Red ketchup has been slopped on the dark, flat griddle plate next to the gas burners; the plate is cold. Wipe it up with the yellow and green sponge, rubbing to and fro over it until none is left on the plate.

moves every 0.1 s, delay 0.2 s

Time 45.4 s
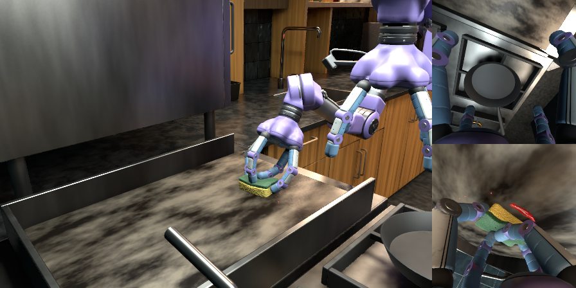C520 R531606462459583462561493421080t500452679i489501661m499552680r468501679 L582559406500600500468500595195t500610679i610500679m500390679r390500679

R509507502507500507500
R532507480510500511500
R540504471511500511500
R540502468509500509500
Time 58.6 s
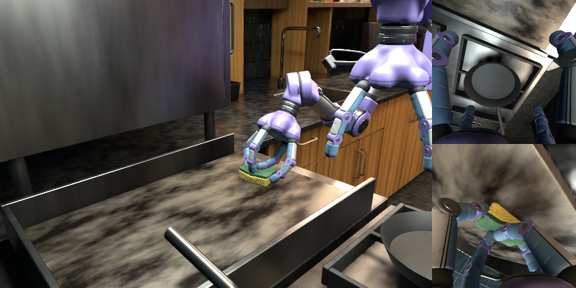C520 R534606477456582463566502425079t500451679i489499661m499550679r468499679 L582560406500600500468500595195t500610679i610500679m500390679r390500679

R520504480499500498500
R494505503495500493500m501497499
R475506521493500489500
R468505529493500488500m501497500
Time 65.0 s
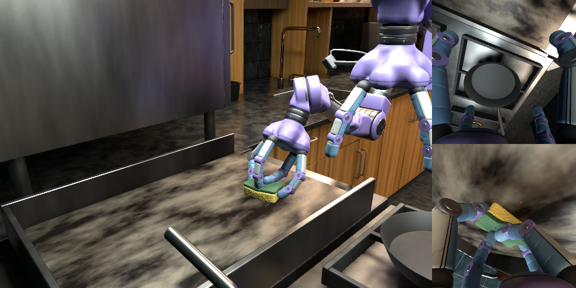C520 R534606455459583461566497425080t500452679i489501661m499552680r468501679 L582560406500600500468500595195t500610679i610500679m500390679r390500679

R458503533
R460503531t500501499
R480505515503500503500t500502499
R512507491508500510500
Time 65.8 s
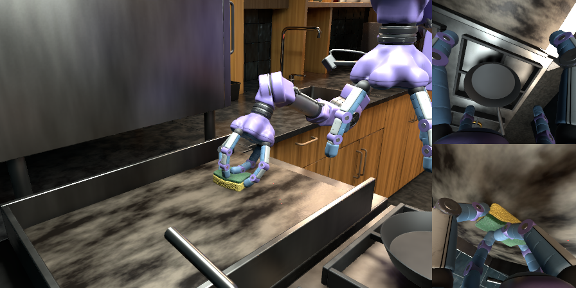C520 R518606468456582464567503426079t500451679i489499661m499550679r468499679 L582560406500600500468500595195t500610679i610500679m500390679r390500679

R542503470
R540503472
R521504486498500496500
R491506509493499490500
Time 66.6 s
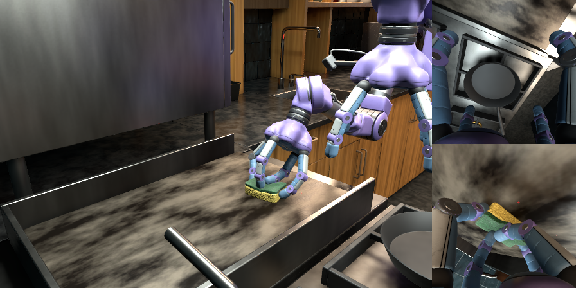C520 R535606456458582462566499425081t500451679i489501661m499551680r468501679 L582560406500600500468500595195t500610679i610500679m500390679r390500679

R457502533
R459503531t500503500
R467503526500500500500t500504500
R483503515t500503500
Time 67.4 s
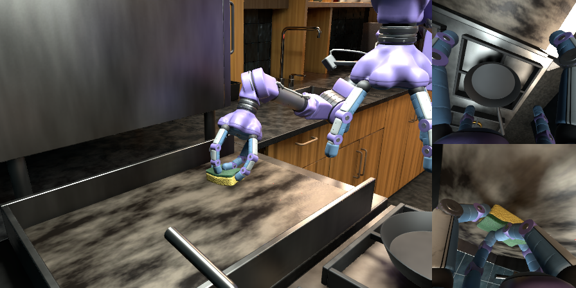C520 R510606476466583456566488426078t500454679i490501662m500552680r469501679 L582560406500600500468500595195t500610679i610500679m500390679r390500679

R498481504502500501500
R497466507502499503500
R496456509502499503500
R495454513503499503500
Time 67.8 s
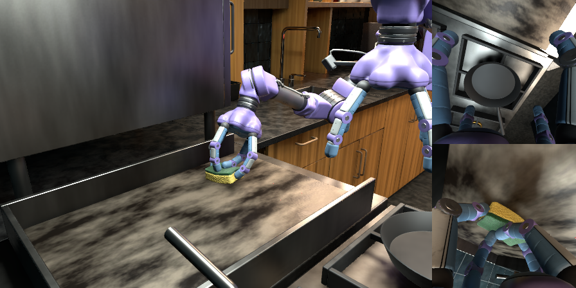C520 R509603477466584457566489426081t500451679i492500663m500552680r469500679 L582560406500600500468500595195t500610679i610500679m500390679r390500679

R494454516503499504500
R494458518503498504500
R493464517503499503500
R495475513502499502500
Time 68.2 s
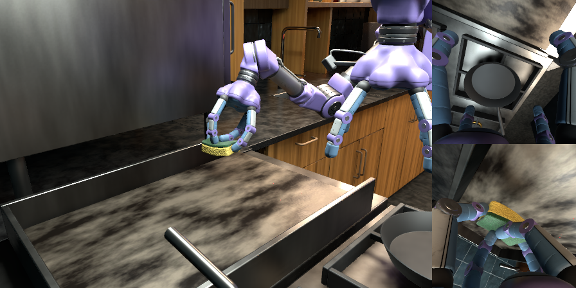C520 R507583482461583460568496426081t500451680i492500664m500552680r470500679 L582560406500600500468500595195t500610679i610500679m500390679r390500679

R498487506
hold
hold
hold
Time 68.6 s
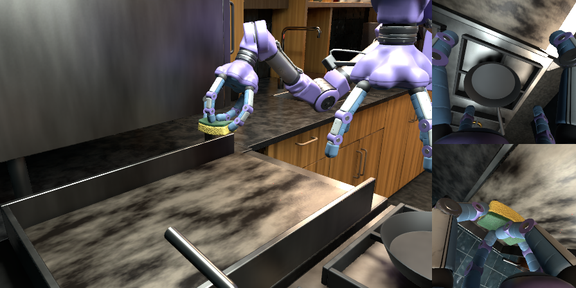C520 R506572488459583461569500428081t500451680i492500664m500551680r470500679 L582560406500600500468500595195t500610679i610500679m500390679r390500679

hold
R513507491500498500500
R528514482500496500500
R537520476500494500500
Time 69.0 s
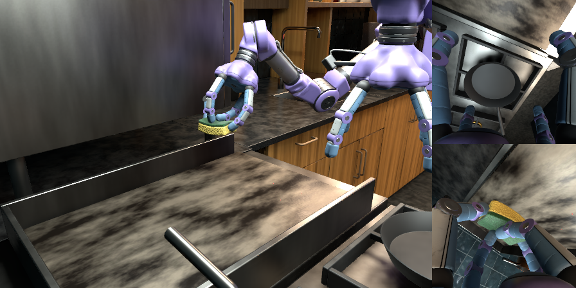C520 R505572488459583461569500428081t500451680i492500664m500551680r470500679 L582560406500600500468500595195t500610679i610500679m500390679r390500679

R538523475500493500500
R537528475500492499500
R535531477500492499500
R530536480500491500500
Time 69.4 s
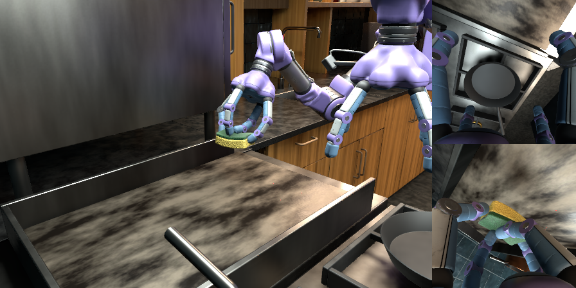C520 R519580478462583458575500433081t500451680i492500664m500551680r470500679 L582560406500600500468500595195t500610679i610500679m500390679r390500679

R525539484500491500500
R516537490500492499500
R508533495500493499500
R503526498500493500500
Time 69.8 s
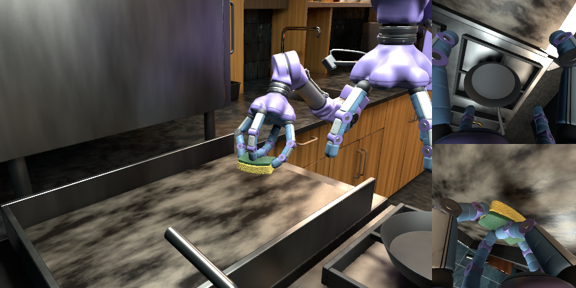C520 R533595469468583454583500444081t500451680i492500664m500551680r470500679 L582560406500600500468500595195t500610679i610500679m500390679r390500679

R504520499500495501500
R519510495502497507500
R537504489504499512500
R547502486
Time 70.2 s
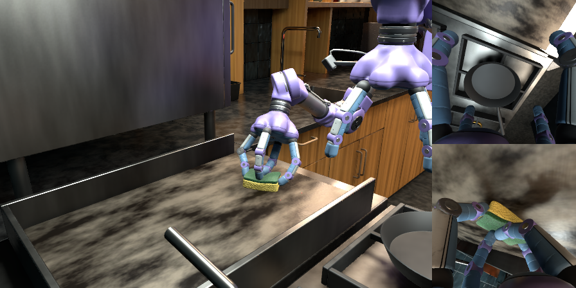C520 R535606467472583451588501452081t500450680i490500662m500551680r469500679 L582560406500600500468500595195t500610679i610500679m500390679r390500679

R548503486501501501500
R545505486499500492500
R537506487497500485500
R505505495496500484500
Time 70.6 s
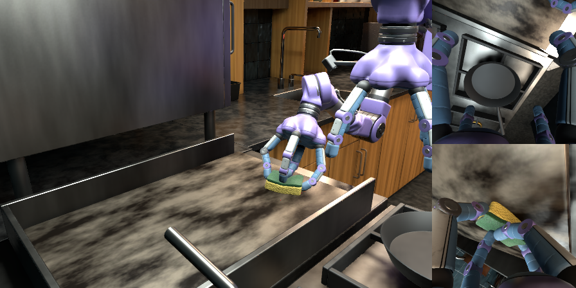C520 R552606461464581453587512452080t500450680i489499661m499550679r468499679 L582560406500600500468500595195t500610679i610500679m500390679r390500679

R474502505496499485500
R456501513498499490500
R451502516500500497500
R453505515502501506500t500502499
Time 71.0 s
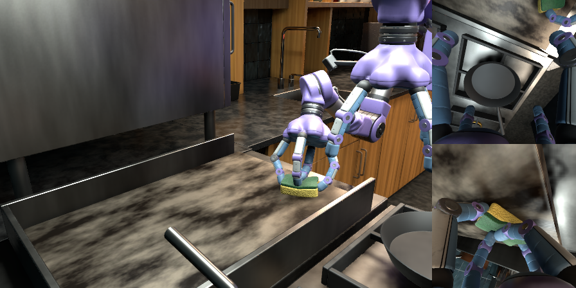C520 R557606458480583448588491453080t500452679i489501661m500551680r469501679 L582560406500600500468500595195t500610679i610500679m500390679r390500679

R460507513504501513500t500503499
R490505504506501516500t500502499
R523502494506501515500t500501500
R543502488504501509500t500501500
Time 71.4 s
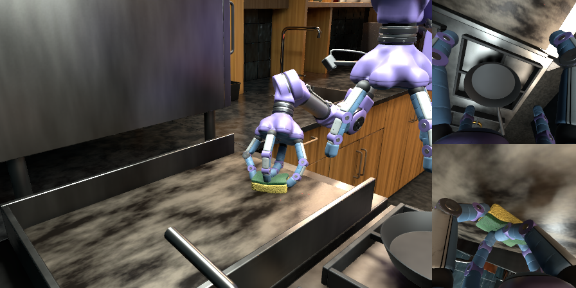C520 R538606464475583449588497453080t500453679i489501661m499552680r469501679 L582560406500600500469500595195t500610679i610500679m500390679r390500679

R548503486t500501500
R547503488
R542503491500500499500m502496500
R516505499499500494500m502497500
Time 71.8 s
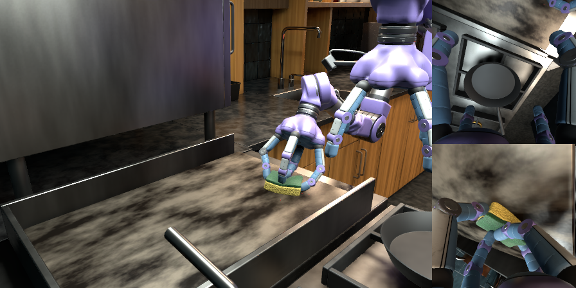C520 R551606460463581454587512452080t500450679i489499661m499550679r468499679 L582560406500600500468500595195t500610679i610500679m500390679r390500679

R486506507498500489500
R467506513497500486500m501498499
R457503516497500486500m501497499
R450501517497500488500
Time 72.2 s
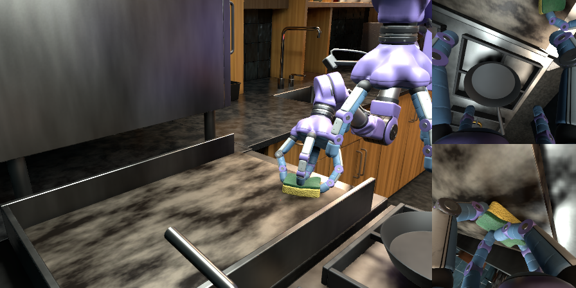C520 R559606459469582452588505452081t500450679i489500661m499550680r468500679 L582560406500600500468500595195t500610679i610500679m500390679r390500679

R450501517498500493500
R465503513501500500500t500502500
R500506501504501509500t500503500
R530507491505501515500t500504499
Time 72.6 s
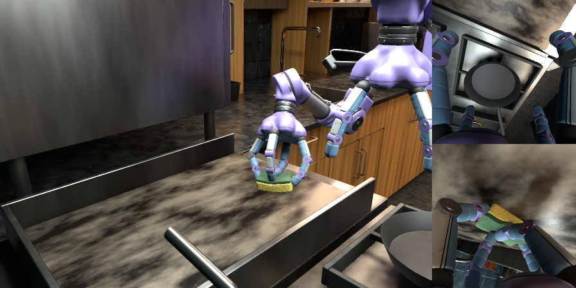C520 R541606465483583447588488453080t500452679i490501661m500552680r468501679 L582560406500600500469500595195t500610679i610500679m500390679r390500679

R545504487505501514500t500502499
R547502486504501511500t500502500
R545502485503500507500t500501500
R538503487501500501500
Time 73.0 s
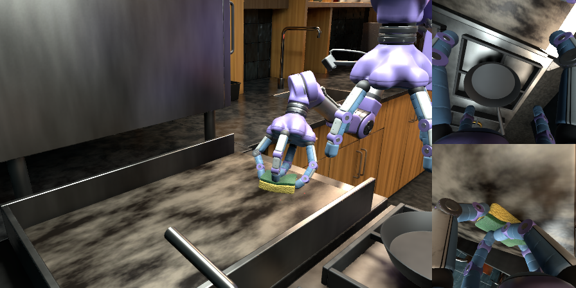C520 R548606463469582452588506453079t500452679i489499661m499550679r468499679 L582559406500600500468500595195t500610679i610500679m500390679r390500679

R510505494499500494500m502497500
R481506503497500488500
R463505510497500486500m501497500
R454502514497500486500
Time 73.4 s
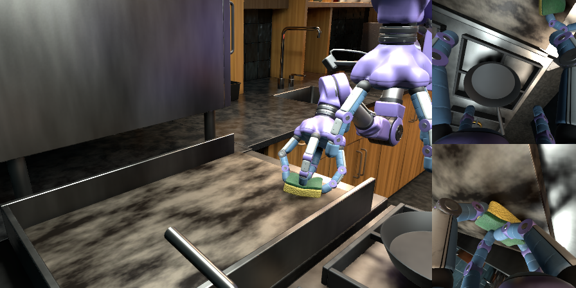C520 R561606458466581453587509452080t500450680i489499661m499550679r468499679 L583559406500600500468500595195t500610679i610500679m500390679r390500679

R450501516498500489500m500496499
R450502517499500494500
R462503513t500502499
R480503508t500502499
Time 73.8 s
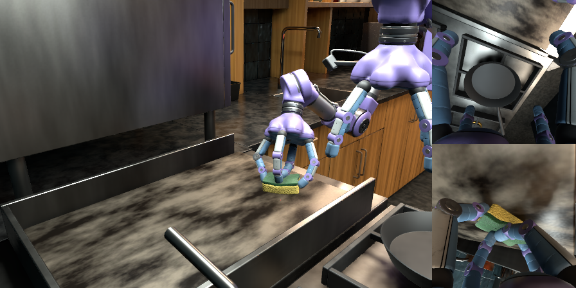C520 R545606463482583448588490453079t500452679i490501661m500551680r468501679 L582560406500600500468500595195t500610679i610500679m500390679r390500679

Rt500503499
Rt500503499
Rt500501500
Rt500499500
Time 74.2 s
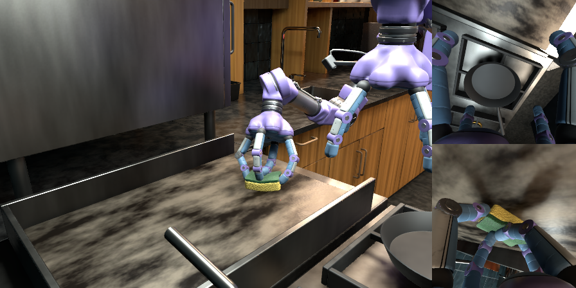C520 R535606466483583447588488454079t500453678i490501662m499552680r468501679 L582560406500600500468500595195t500610679i610500679m500390679r390500679

hold
R492503498502503501500
R481503493503505505500t500501500
R473503488504507509500
